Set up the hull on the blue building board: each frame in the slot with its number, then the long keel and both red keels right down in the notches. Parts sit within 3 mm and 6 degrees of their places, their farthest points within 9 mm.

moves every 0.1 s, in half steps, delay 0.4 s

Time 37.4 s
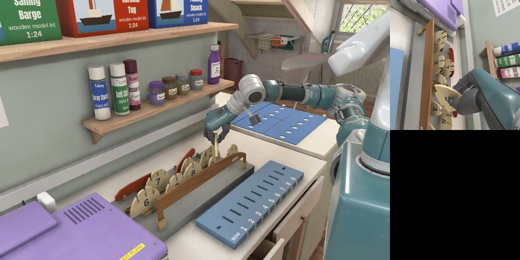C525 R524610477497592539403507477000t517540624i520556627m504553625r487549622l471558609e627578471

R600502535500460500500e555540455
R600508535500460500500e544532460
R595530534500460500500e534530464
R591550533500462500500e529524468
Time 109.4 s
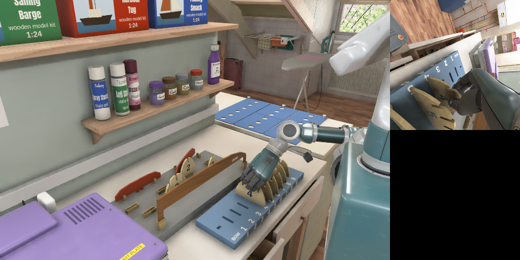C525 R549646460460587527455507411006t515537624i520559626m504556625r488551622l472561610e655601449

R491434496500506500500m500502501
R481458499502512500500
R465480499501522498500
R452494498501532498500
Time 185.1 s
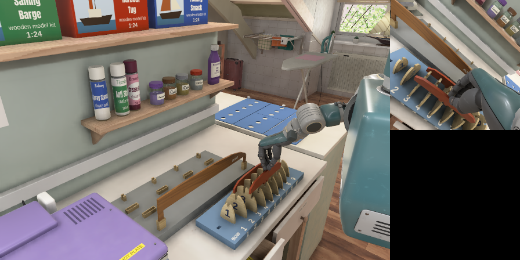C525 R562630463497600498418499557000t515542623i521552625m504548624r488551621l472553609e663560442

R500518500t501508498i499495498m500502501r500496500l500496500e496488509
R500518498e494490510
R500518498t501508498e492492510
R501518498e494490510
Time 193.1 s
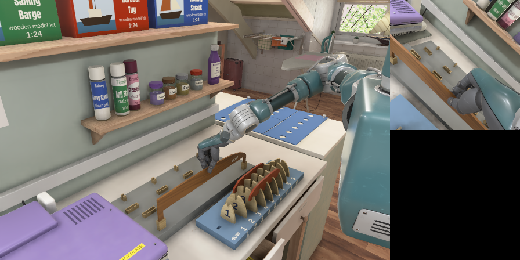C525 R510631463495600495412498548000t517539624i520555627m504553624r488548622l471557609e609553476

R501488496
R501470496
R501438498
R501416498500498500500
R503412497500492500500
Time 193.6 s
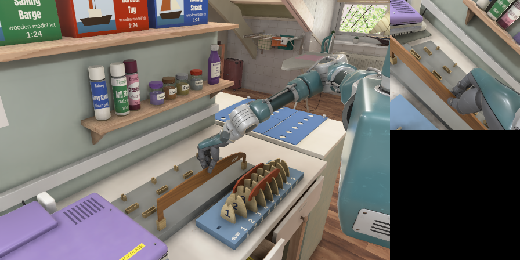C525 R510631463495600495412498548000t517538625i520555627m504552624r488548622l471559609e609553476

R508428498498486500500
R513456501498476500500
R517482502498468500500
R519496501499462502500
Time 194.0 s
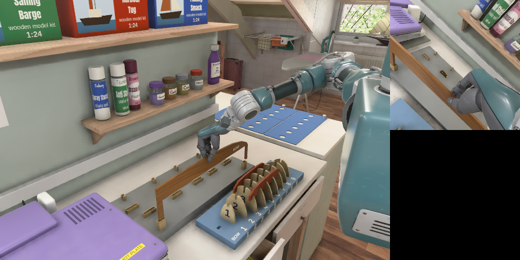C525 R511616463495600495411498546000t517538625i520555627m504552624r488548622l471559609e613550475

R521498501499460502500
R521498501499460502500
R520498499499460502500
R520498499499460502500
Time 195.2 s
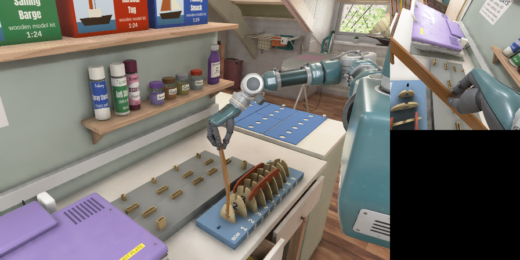C525 R522610465499599489405496469000t517538625i520555627m504552624r488548622l471559609e625549472

R521498501500460502500
R521498501500460500500e479494507
R520498499498460500500e477494508
R520498499498460500500e479498507
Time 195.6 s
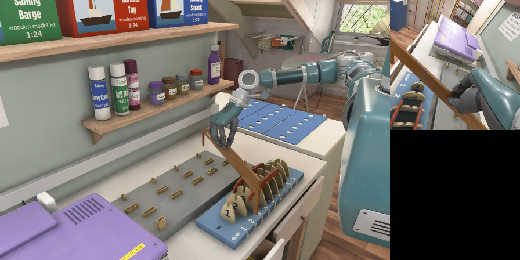C525 R526610466502599488418494442000t517538625i520555627m504552624r488548622l471559609e622549473

R521500501499460502500e477502508
R521498501499460502500e477500508
R521498501498460500500e475500508
R520498499500462500500e475500506
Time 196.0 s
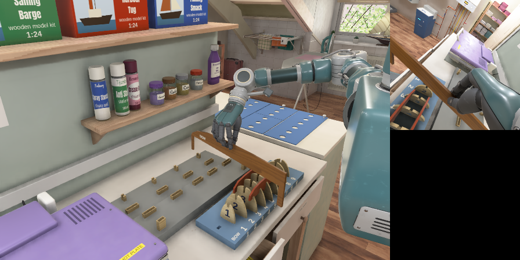C525 R531610466505599488439494421000t517538625i520555627m504552624r488548622l471559609e618549474

R518498499500462500500e475498506
R520498499498460500500
R521498501498460500500
R520498499498460500500
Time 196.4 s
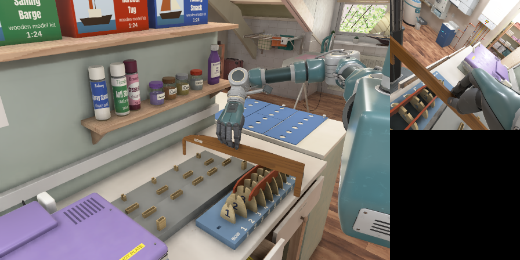C525 R535610467507599489464492407000t517538625i520555627m504552624r488548622l471559609e613549475

R520500499500460500500
R520500499500460500500
R520498499499460502500
R520498499499462502500
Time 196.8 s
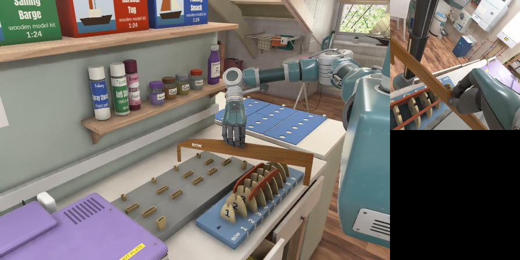C525 R539610468509599490493491401000t517538625i520555627m504552624r488548622l471559609e608548476

R520498499498462500500
R520498499498460500500
R521498501500460500500e488494503
R523498500500460500500e490494502
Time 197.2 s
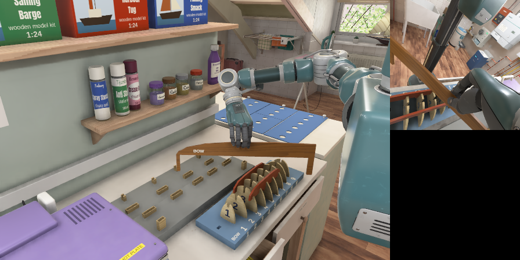C525 R543610469511599492522490403000t517538625i520555627m504552624r488548622l471559609e605549477

R522498498498460500500e492498500
R520498499498460500500e494500501
R520498499499462502500e496498501
R520498499499462502500
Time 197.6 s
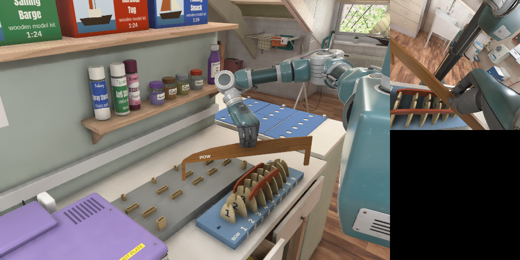C525 R548610469512599495549490413000t517538625i520555627m504552624r488548622l471559609e603548477

R522502498500460500500
R520514499500460500500
R520530499498462500500
R516552498498470500500
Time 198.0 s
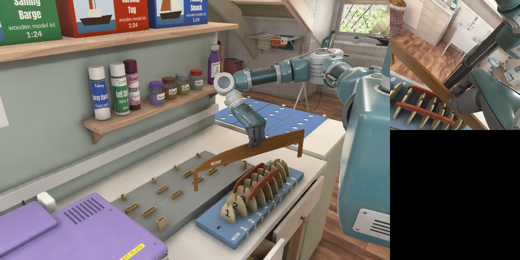C525 R552610470512599497572489431000t517538625i520555627m504552624r488548622l471559609e603548477

R512564497500478500500
R508552498500488500500
R503530497
R501512498
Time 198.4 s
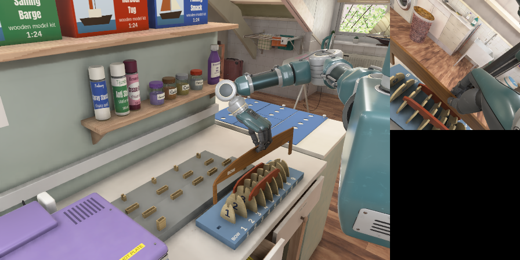C525 R556617471512599499587489453000t517538625i520555627m504552624r488548622l471559609e602549477

hold
hold
R501498496
R501498496502500501500
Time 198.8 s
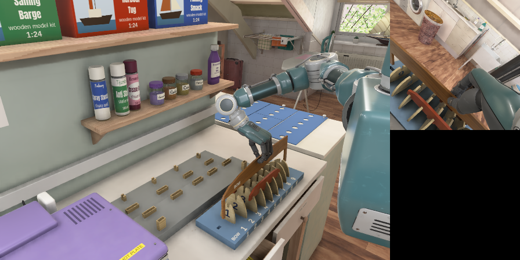C525 R557625471513599500590488458000t517538625i520555627m504552624r488548622l471559609e601552477

R500502494505500503500
R500506494505502503500
R502508491507502502500
R502510491507502504500
R502510491507504504500
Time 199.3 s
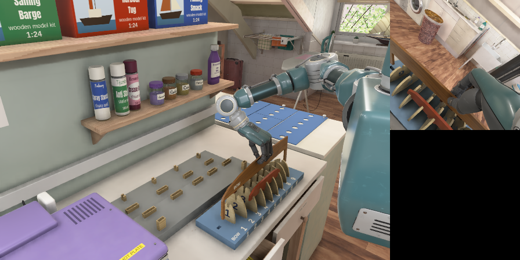C525 R557625471511599501590490458000t517538625i520555627m504552624r488548622l471559609e601552477

R502508491507504504500
R500508494
R501510496
R500510498
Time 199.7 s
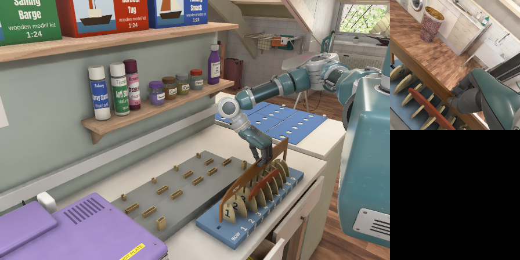C525 R557628470509599506589495455000t517538625i520555627m504552624r488548622l471559609e602552477

R500510498
R501508496
R501510496e496496501
R501512498
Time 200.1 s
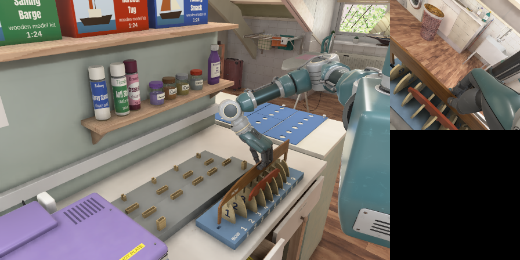C525 R557630469508599507589496455000t517538625i520555627m504552624r488548622l471559609e602553477

R500512498
R501514498
R501514498
R501514498
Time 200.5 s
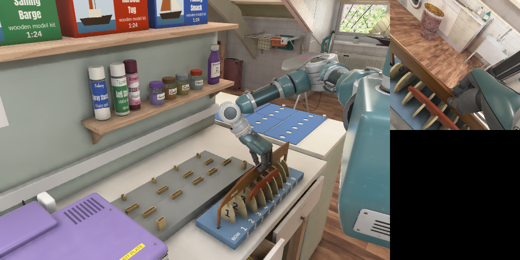C525 R556632469508599508589497454000t517539625i520555627m504552624r488548622l471559609e601552477

R501514498
R501514496
R501512496
hold
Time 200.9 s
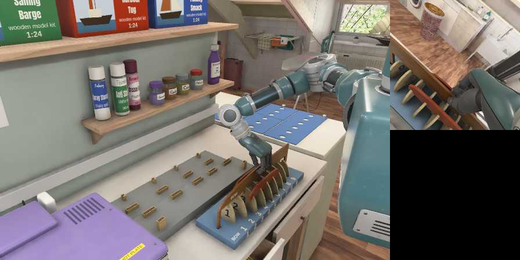C525 R557634469508599507589496455000t517539625i520555627m504552624r488548622l471559609e600553477

R501504496
hold
hold
Rt499518493i500491497m500497499r500498499l501500500
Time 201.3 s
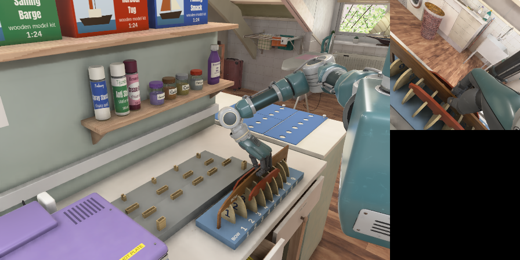C525 R557636469508599508589496455000t518539625i520555627m504552624r488548622l471559609e600554477

R501498496t499506498i500497499m500499499r500499500
R501496496t500499500i500501500m500501500r500501500l500501500
R500492498498500500500t500499500i500502501m500502500r500502500l499502500
R501476498495500505500t500499499i500503500m500503500r500503500l499503500
R502462500492500508500t500499499i499503500m500503500r500503500l500503500
R504472499494500508500t499495500i499508500m500506501r500507500l500505500
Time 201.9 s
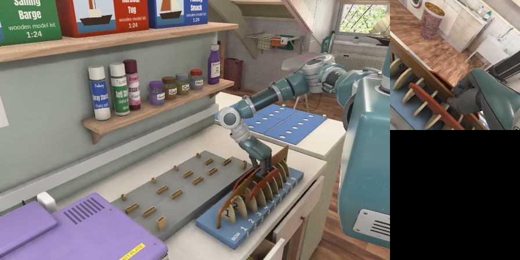C525 R557636469508599508589496455002t518537625i520555627m504552623r488548622l472560609e600554477

R501488498497500503500t498497500i500506499r500508500l501503500
Rt498499500i501502499m500503501r500508500l501500500
Ri501499499r500505500l501497500
Rt499503500i501494499m500499501r500496500
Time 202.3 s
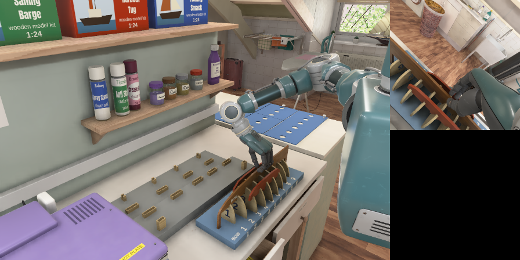C525 R557631469503600503589498455009t518534624i520560627m504557624r488552622l471564609e604552477

R501500496500508502500t499505500i500493499m500496500r500495500l500495500
R501500496502516501500t499505500i500494500m500495500r500495500
R499498496503520503500t499505500i500495500m500495500r500495500l500495500
R499498494503518503500t500504500i500495500m500495500l500495500
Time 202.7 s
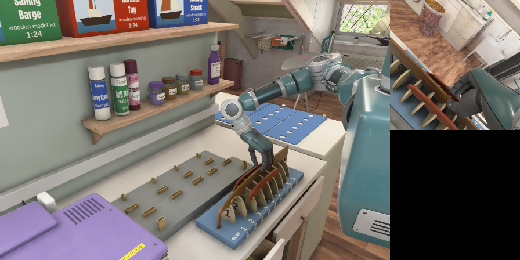C525 R556631469503600502589498455011t516534624i521560626m504560625r487559622l472563609e604552477

R499498496500512502500t500504500i500496500m500495500l500495500
Rt500504499i500497499m500499500l501496500
Rt501512496i500492497m500497499
R501500496t502520491i499488495m500495497
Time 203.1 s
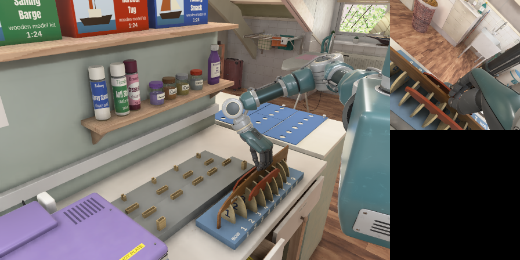C525 R556631469502600504583501444000t515540624i521553626m504553625r487552622l472557609e606552476

Rt502512495i499492497m500497498
Rt501502500i499497499m499500500
R501500498t501502500m500500501
R500504500t501502499i500497499m500499500
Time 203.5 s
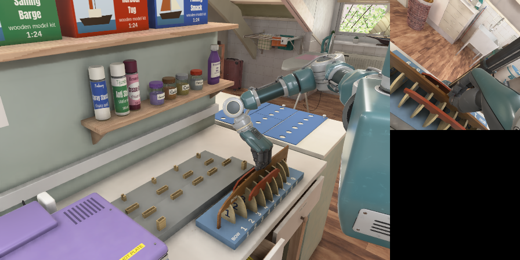C525 R556631469502600503582500442000t514544623i522551626m504550625r487551622l473553609e606552476

R500508500m501499500
R500510498
R501510498
R501512498
R500512500
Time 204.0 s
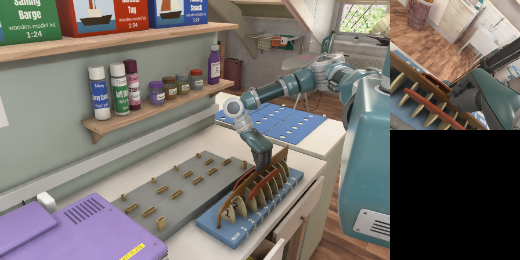C525 R556632469502600503582500442000t514542624i521552626m504551625r487551622l473553609e605552476

R500512498
R498514499
R498518500
R496518501t501512496i499493498m500499501
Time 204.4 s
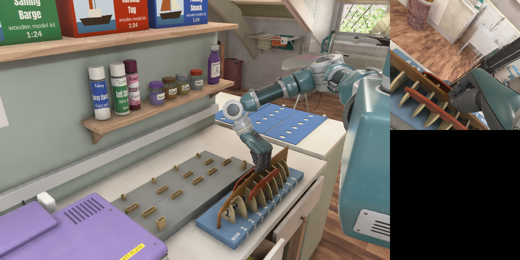C525 R556633469502600503582500442000t515542624i522551626m505549624r487551622l473553609e605553476

R496518501t503521491i498489495m500497499
Rt503524490i498487494
hold
Rr500496500l500496500
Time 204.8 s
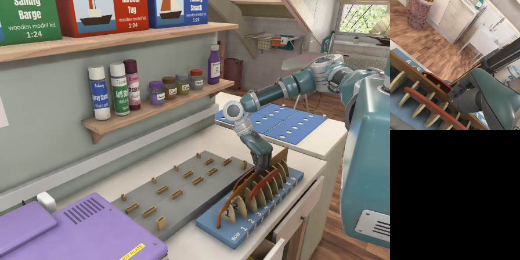C525 R556634469502600503582500442000t515541624i521550625m505548623r487551622l473553609e605553476

R498510499t504518492i500489495m500499500r500499500l499499501
R498498499t502500498i501505500m499510502r499510501l498510502
R498486499t501479501i501517501m500523503r499524501l499522501
R500480498t501472502i501526501m500526502r500525500l501520500
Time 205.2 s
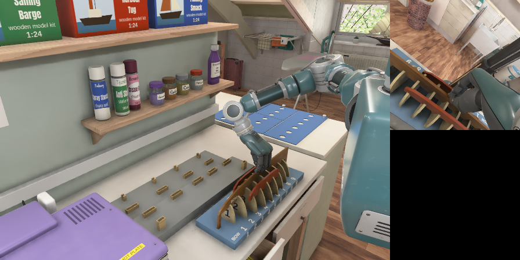C525 R556634469502600503582500442000t514544623i519551625m504549623r487551622l473553609e605553476

R501478496i501519500m500516501l501513499
R503482495m500507500r501507499l502508499
R505472497i500502499l501506499
R508454498
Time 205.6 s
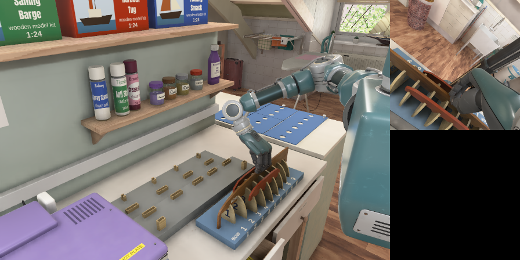C525 R555632470502600503582500442015t515534624i520562626m504565625r486566623l471567611e605553476

R516434498
R531420498
R539420498
R541432498
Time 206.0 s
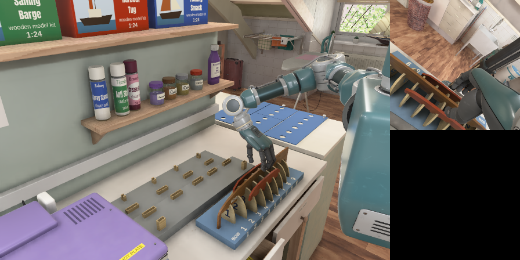C525 R556627470502600503582501442045t515517625i521577626m504577626r487577622l473578610e608551476

R533452500
R520474499
R510488498
hold
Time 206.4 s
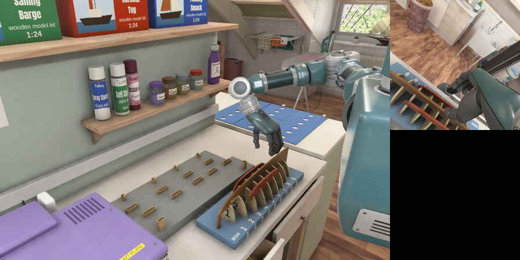C525 R562611470501600503582501442045t515517625i521577626m504577626r487577622l473579609e618549474

hold
hold
hold
hold
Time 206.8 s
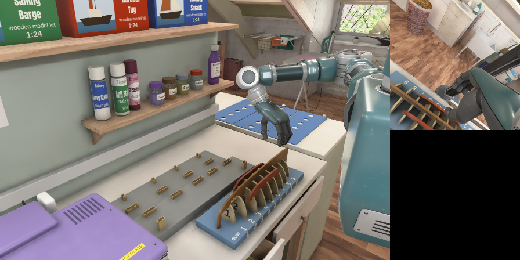C525 R566606470502600503582501442045t515517625i521577626m504577626r487577622l473579609e621548473

hold
hold
hold
hold
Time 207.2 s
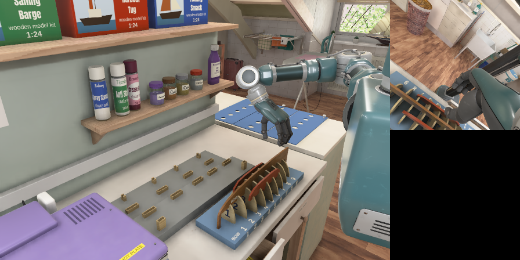C525 R566606470502600503582500442045t515517625i521577626m504577626r487577622l473579609e621548473

hold
hold
hold
hold
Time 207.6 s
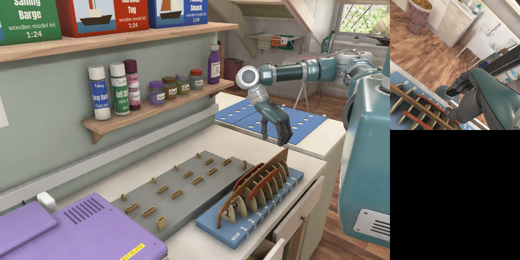C525 R566606470502600503582500442045t515517625i521577626m504577626r487577622l473579609e621548473

done
